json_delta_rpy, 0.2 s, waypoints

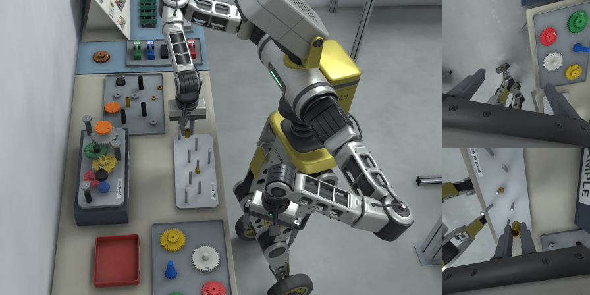R 358 -77 998, 0 -1 -100, 97 -23 0, 15. L 297 395 1092, 0 0 -100, 77 -64 0, 110. Base. Camera 726 1016 2261, -27 -60 -76, -93 36 5

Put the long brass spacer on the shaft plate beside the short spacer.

{"right": {"position": {"x": -1.4, "y": 18.0, "z": -27.0}, "rotation": {"roll": 0.3, "pitch": -0.1, "yaw": 0.1}, "grip": 0.00}, "left": {"position": {"x": 0.0, "y": -0.2, "z": 0.1}}, "base": {"forward": -0.1, "left": 0.0, "turn_left": 0.0}}
